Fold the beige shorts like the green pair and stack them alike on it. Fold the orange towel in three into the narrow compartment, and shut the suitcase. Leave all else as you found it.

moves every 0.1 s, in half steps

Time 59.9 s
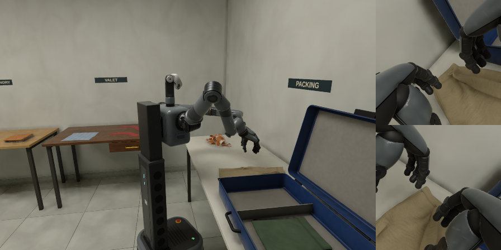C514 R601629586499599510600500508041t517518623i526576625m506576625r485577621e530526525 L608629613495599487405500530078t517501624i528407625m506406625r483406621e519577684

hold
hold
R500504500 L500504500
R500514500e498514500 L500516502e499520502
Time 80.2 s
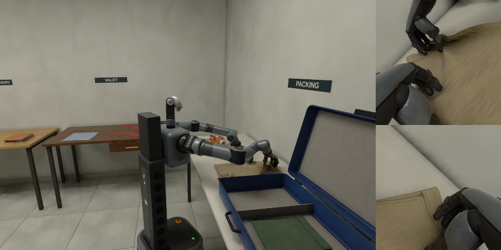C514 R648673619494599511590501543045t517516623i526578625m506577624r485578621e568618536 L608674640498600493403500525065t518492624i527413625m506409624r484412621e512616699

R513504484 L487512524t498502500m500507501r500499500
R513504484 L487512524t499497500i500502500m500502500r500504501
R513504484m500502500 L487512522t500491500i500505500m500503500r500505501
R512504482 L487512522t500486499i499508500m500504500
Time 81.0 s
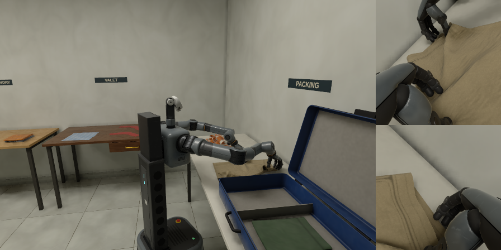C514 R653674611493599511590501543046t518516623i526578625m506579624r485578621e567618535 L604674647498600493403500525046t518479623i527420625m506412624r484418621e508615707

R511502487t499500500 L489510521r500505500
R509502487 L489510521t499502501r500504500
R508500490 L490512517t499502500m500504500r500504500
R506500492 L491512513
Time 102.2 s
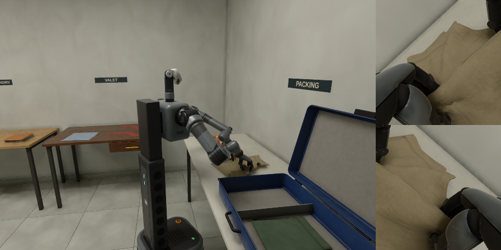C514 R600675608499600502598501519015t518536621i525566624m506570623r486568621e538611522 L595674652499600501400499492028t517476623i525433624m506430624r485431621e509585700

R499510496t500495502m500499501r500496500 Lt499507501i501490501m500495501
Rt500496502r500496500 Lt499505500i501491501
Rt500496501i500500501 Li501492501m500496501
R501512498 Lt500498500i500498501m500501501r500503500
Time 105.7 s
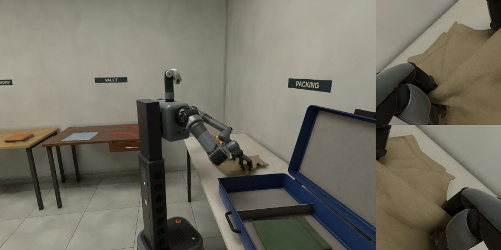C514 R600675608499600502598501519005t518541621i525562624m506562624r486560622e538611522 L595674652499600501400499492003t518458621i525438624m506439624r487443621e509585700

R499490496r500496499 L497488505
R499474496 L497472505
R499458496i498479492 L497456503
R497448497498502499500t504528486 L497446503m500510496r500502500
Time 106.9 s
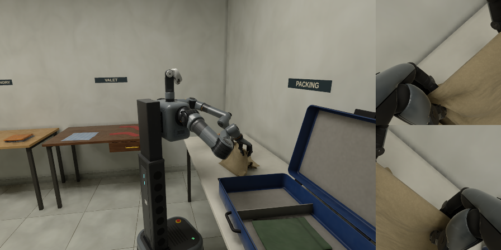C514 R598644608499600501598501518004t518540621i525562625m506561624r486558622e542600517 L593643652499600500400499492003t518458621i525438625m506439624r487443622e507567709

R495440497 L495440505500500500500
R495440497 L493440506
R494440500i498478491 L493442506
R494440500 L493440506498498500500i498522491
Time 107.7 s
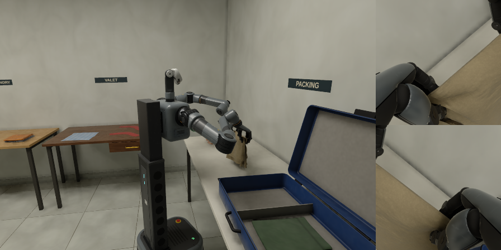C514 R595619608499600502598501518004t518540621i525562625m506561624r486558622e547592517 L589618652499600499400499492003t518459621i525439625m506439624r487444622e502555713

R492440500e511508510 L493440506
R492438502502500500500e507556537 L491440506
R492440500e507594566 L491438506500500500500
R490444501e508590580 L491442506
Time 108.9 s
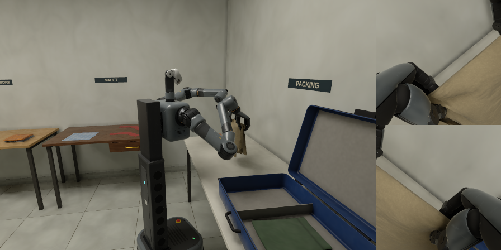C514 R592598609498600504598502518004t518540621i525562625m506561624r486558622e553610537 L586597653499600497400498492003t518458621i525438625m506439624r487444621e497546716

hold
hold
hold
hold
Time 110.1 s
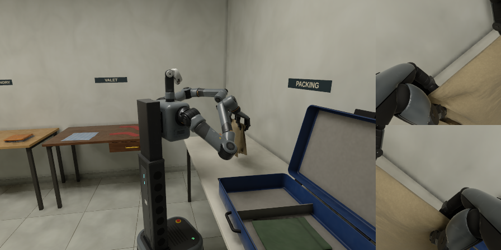C514 R592598609498600504598502518004t518540621i525562625m506561624r486558622e553610537 L586597653499600497400498492003t518458621i525438625m506439624r487444621e497546716

hold
hold
hold
hold
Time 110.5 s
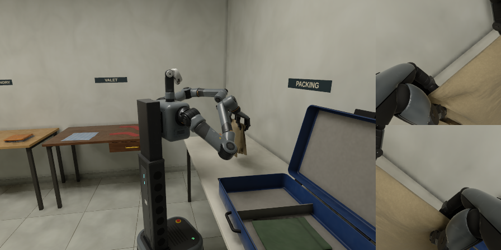C514 R592598609498600504598502518004t518540621i525562625m506561624r486558622e553610537 L586597653499600497400498492003t518458621i525438625m506439624r487444621e497546716

hold
hold
hold
L501498498
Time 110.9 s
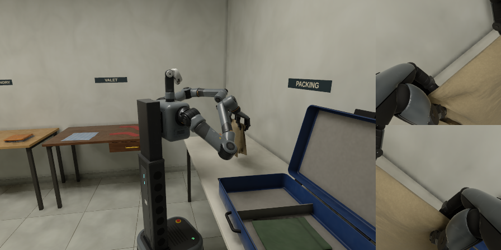C514 R592598609498600504598502518004t518540621i525562625m506561624r486558622e553610537 L586597653499600497400498492003t518458621i525438625m506439624r487444621e497546716

L502498493
hold
hold
Rr500497499
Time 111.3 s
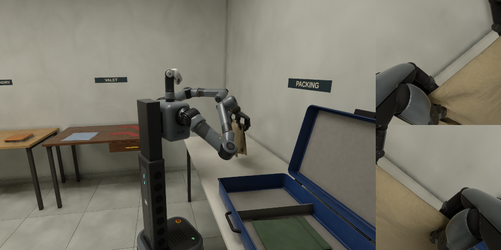C514 R592598609498600504598501518004t518540621i525561625m506561624r486558622e553610537 L586597652499600497400498492003t518458621i525438625m506439624r487444621e498546715

L498498500
hold
hold
hold
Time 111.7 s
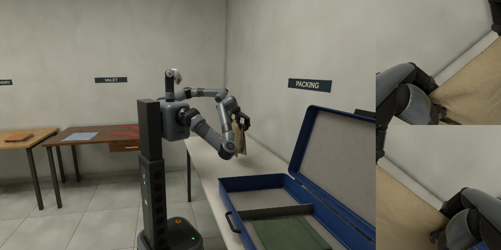C514 R592598609498600504598501518004t518540621i525561625m506561624r487557621e553610537 L586597652499600497400499492003t518458621i525438625m506439624r487444621e498546715

L498496500
hold
L498498500
hold
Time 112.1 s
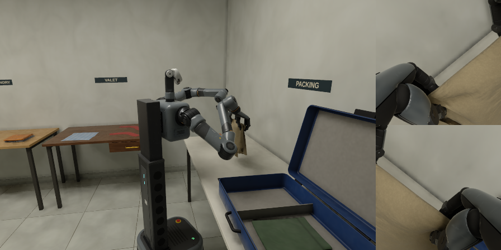C514 R592598609498600504598501518004t518540621i525561625m506561624r487557621e553610537 L586597652499600497400499492003t518458621i525438625m506439624r487444621e498546715

hold
R500496500 L500496500
R500484500e500486498 L500484500e500490500
R500468500e498468499 L498468500e500472500
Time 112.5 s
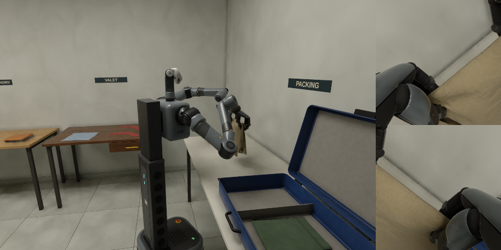C514 R592595609498600504598501518004t518540621i525561625m506561624r487557621e553608537 L586594652499600497400498492003t518458621i525438625m506439624r487444621e498545715

R498454500e498456499 L498454499e500456500
R496446499e503452503 L498444499e500450500
R498442499e505450503 L498442499e500450498
R500448500e504452501 L500448500e500452500
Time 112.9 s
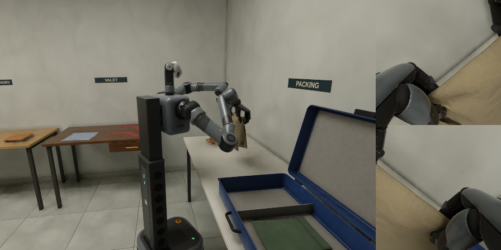C514 R592584609498600504598501518004t518540621i525561625m506561624r487557621e554598537 L586583652499600497400499492003t518458621i525438625m506439624r487444621e498535715

R500454500e502456500 L500454500e500456500
R500458500e498458500 L500458500e500456500
R498468500e492464494 L498468500e500460500
R498486500e492480494 L498484500
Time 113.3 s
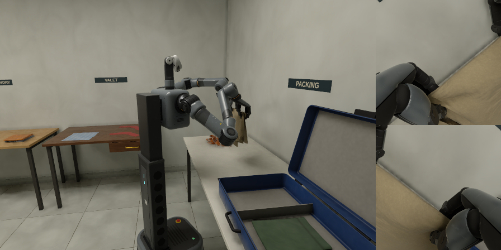C514 R592576609498600504598501518004t518540621i525561625m506561624r487557621e553589537 L586575652499600497400499492003t518458621i525438625m506439624r487444621e498525715

hold
hold
hold
hold
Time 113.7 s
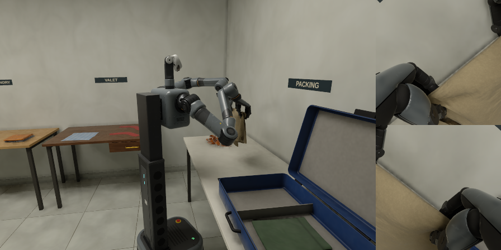C514 R592577609498600504598501518004t518540621i525561625m506561624r487557621e553588536 L586575652499600497400498492003t518458621i525438625m506439624r487444621e498525715

hold
R498496499 B500500499
B500500494
B500500488
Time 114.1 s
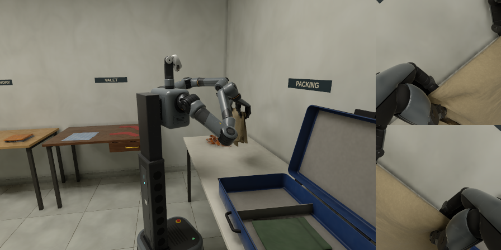C514 R592576608498600504599501517004t518540621i525561625m506561624r487557621e553588536 L586575651499600497400499493003t518458621i525438625m506439624r487444621e498525715

B500500481
B500500475
R501500498 B500500470
L499498496 B500500465
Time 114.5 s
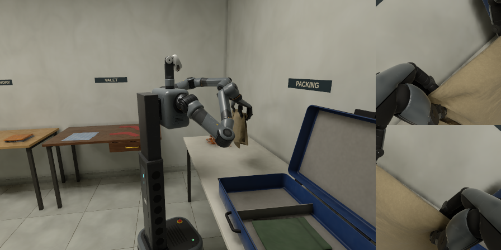C514 R592577598498600504600501510004t518540621i525561625m506561624r487557621e548588530 L590575641499600497400499501003t518458621i525438625m506439624r487444621e506525712

R500498498 B500500461
B500500455
B500500451
B500500446
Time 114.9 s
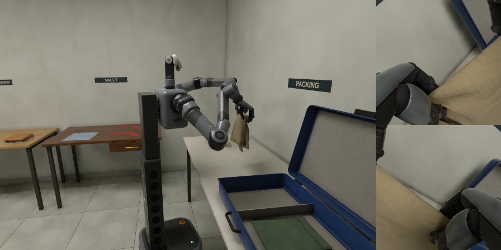C514 R589576579499600504600502496004t517540621i525561625m506561624r487557621e537588519 L593575622498600497401499514003t518458621i525438625m506439624r487444621e519525705

B500500442
L500498498 B500500438
R498498499 B500500434
Lr500501500 B500500430
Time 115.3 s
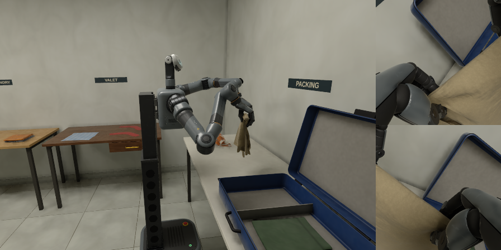C514 R582576555499600504597501477004t517540621i525561625m506561625r487557622e519588506 L594575597498600498406498533003t518458621i525438625m506439624r487444621e536525692

B500500426
L498500499 B500500423
R498498499 Li498523491 B500500421
B500500418
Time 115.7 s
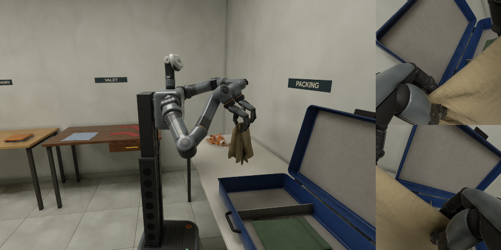C514 R567576528500600504590502456004t517540621i525561625m506561625r487557622e495588494 L588575566497600498415498553003t519458621i525438625m506439624r487445621e553525672

Rt505530485 B500500416
B500500414
Li498523490r500501500 B500500413
B500500412
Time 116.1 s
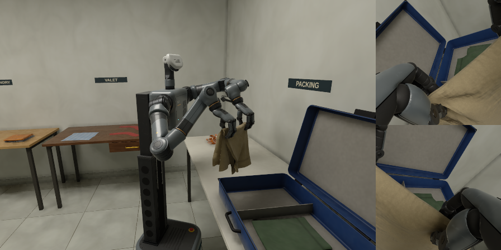C514 R543576503502600504576502435004t516540622i525561625m506561625r487557622e466588489 L573575534497600499432498573003t519458621i525438625m506439624r487445621e566525646

R498498500500502500500 B500500411
B500500412
B500500412
B500500412
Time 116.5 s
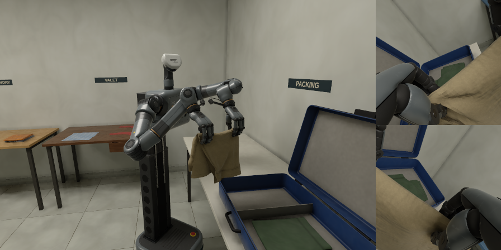C514 R513576484503600504555502417004t516540622i525561625m506561625r487557622e435588490 L550575507497600500453498588002t519458621i525438625m506439624r487445621e573525617

Rt506531484r500497499 B500500413
B500500415
B500500417
B500500420
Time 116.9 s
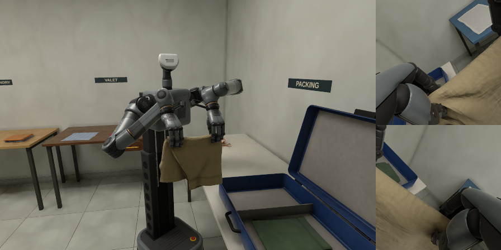C514 R481576474504600503533502406004t515540622i525561625m506562625r486558622e407588500 L522575487497600501476498597002t519458621i525438625m506439624r487445621e572525587

B500500422
B500500424
Lt503471485 B500500427
Lm500512495 B500500431
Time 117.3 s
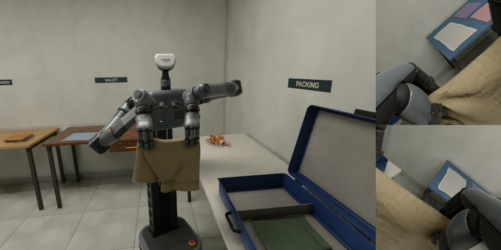C514 R451576472504600502511502401004t515540622i525561625m506562625r486558622e384588514 L494575475497600501498498600002t519457621i525438625m506439625r487445622e564525562

Rr501493497 B500500434
B500500439
Lr500501499 B500500444
R502498501 B500500448
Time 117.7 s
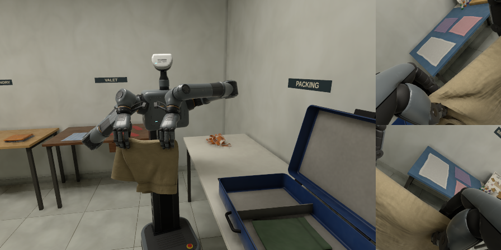C514 R427576476504600501493502400004t515540622i525561625m506562625r487556621e368588529 L470575471498600502516498599002t520457622i525438625m506439625r487445621e554525543

L502498501i498524490 B500500452
Lt502471484r500501500 B500500458
B500500463
L502498501 B500500468
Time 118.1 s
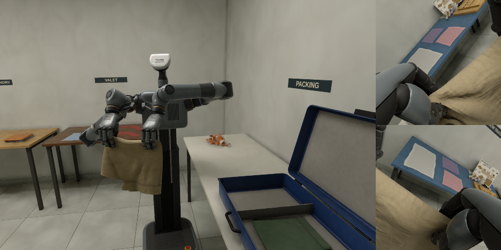C514 R411576480505600501481502402004t515540622i525560625m506562625r487556621e359588542 L453575470498600502528498596002t520457622i525438625m506439625r487445621e545525531

R502500501m500487494 B500500474
Ri498479491 B500500480
B500500485
R502498501498498500500 L504498501 B500500490
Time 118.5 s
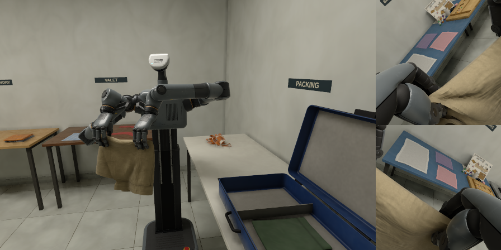C514 R405577483505600500476502403004t514540622i525560625m506562625r487556621e355588548 L446575471498600502534499594002t520457622i525438625m506439625r487445621e540525526

R502498501
R500498502500500500500 B504500499
B511500500
B520500501
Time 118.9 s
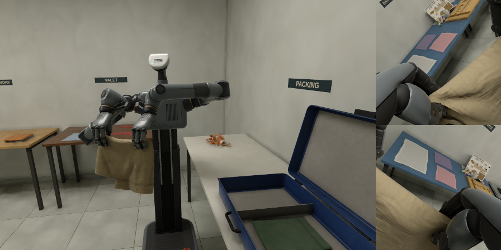C514 R404576482505600500475501403004t514540622i525560625m506562625r487556621e354588547 L446575469498600502534499594002t520457622i525438625m506439625r487446621e540525523

L502504491500500500500 B528500501
B536500501
B543500501
B550500501
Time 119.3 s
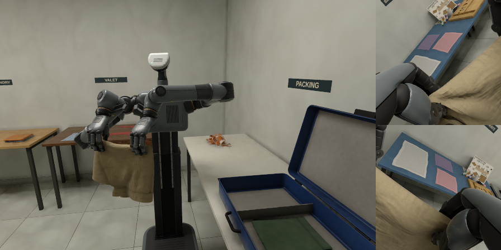C514 R406576464505600500476501403004t514540622i525560625m506562625r487556621e356588533 L448575452498600502534499594002t520457622i525438625m506439625r487446621e542525509

B555500501
R501500498 B559500500
B563500500
B566500500
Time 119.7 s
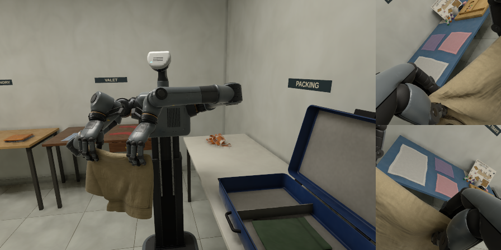C514 R410576439505600500476501403004t514540622i525560625m506562625r487556621e359588507 L451575426498600502534499594002t520457622i525438625m506439625r487446621e545525484

B567500501
B567500501
B567500501
B564500500
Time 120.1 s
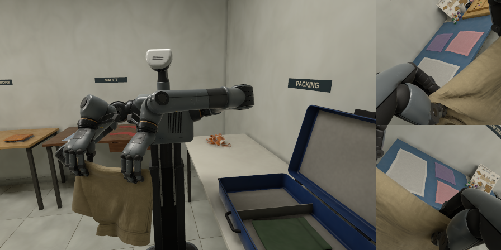C514 R414577409505600500476501403004t514540622i525560625m506562625r487556621e363588479 L455575397498600502534499594002t520457622i525438625m506439625r487445621e549525455

B561500500
B557500500
B551500501
B545500501
